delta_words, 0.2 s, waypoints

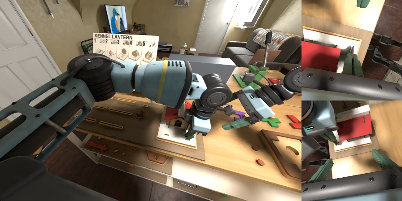R 287 309 260, -55 82 15, 26 0 96, 110. L 165 369 219, 0 100 0, -27 0 -96, 3. Base. Head 15 42. Camera 1265, 0 67 74, 100 0 0

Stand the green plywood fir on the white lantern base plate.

R right 0 tipaway 0 L down 3 close 3 B500500500
